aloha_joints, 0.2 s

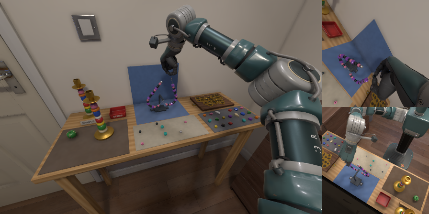R joints 120 41 -92 73 -96 86 -168, 640 -241 221, -2 -28 -96, 97 23 -9, 1, tips 17 35 106, 18 56 108, 7 44 68, -10 41 60, -22 41 54. Torso joints 443. Base. Head -18 33. Camera 138 -30 401, 79 -25 -55, -30 -95 0
[2.093, 0.722, -1.610, 1.281, -1.675, 1.506, -2.939, 0.01, 0.017, 0.035, 0.106, 0.018, 0.056, 0.108, 0.007, 0.044, 0.068, -0.010, 0.041, 0.060, -0.022, 0.041, 0.054, 0.443, 0.000, 0.000, 0.000, -0.308, 0.583]

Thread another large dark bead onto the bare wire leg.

[2.091, 0.725, -1.610, 1.285, -1.676, 1.505, -2.938, 0.00, 0.018, 0.037, 0.105, 0.019, 0.053, 0.107, 0.007, 0.044, 0.068, -0.010, 0.041, 0.060, -0.021, 0.041, 0.054, 0.443, 0.000, 0.000, 0.000, -0.309, 0.583]
